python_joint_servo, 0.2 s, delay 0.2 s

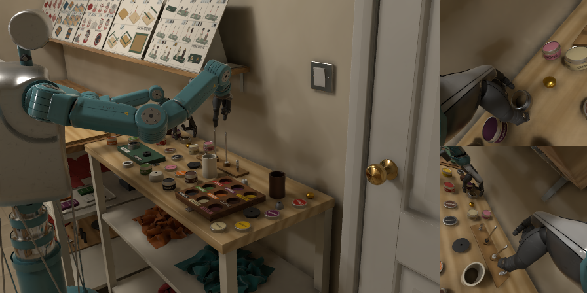R joints 78 38 -36 67 74 -84 -14, 637 -290 195, -8 12 -99, 84 54 0, 43, tips 15 7 124, 15 86 125, 6 43 74. L joints 65 3 -31 50 33 -63 6, 694 83 28, -5 -14 -99, -96 29 0, 43, tips 15 -7 125, 15 -86 125, 6 -43 74. Torso joints 265. Base. Camera -211 -1596 656, 51 79 -34, 83 -55 -4
right.servo_j([1.360, 0.663, -0.634, 1.164, 1.294, -1.465, -0.250])
right.gripper.move(0.043)
right.move_thumb(0.015, 0.007, 0.124)
right.move_index(0.015, 0.086, 0.125)
right.move_middle(0.006, 0.043, 0.074)
left.servo_j([1.142, 0.060, -0.539, 0.873, 0.568, -1.094, 0.105])
left.gripper.move(0.043)
left.move_thumb(0.015, -0.007, 0.125)
left.move_index(0.015, -0.086, 0.125)
left.move_middle(0.006, -0.043, 0.074)
torso.move(0.265)
base.move(0.000, 0.000, 0.000)

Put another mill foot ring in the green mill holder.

left.servo_j([1.132, 0.053, -0.541, 0.851, 0.565, -1.066, 0.097])
left.gripper.move(0.039)
left.move_thumb(0.015, -0.010, 0.125)
left.move_index(0.015, -0.085, 0.125)
left.move_middle(0.006, -0.043, 0.075)
